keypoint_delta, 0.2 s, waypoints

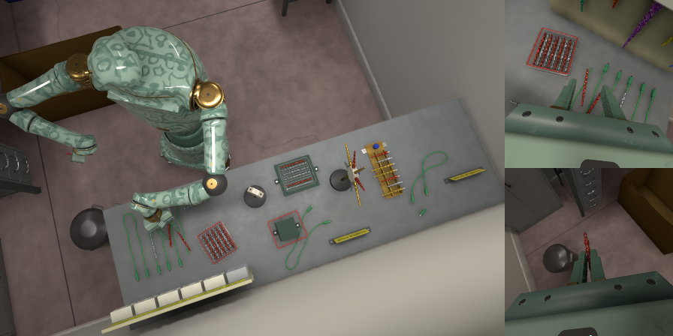R -801 1373 336, -64 77 1, 3 1 100, 8. L -329 1324 -20, 37 75 -55, -83 0 -56, 46. Base. Camera 1463, 1 98 19, 100 -1 0

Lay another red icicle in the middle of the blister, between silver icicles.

R500500500500500505500500496 L499541501500499499500499499 B500500500
